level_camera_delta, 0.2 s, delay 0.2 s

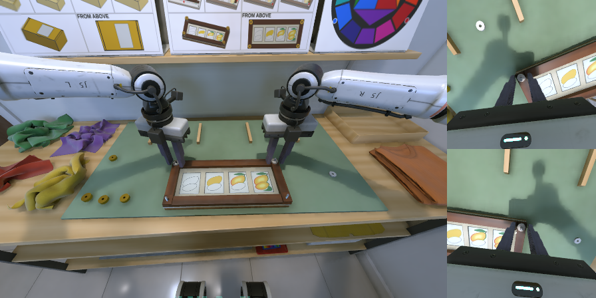R 175 387 328, 0 100 0, 100 0 2, 34. L -160 387 319, 0 100 0, 97 0 -24, 34. Base. Head 0 46. Camera 443, 0 72 70, 100 0 0

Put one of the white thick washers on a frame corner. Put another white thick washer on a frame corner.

R500494500500500500500 L500494500500500500501 B500500500
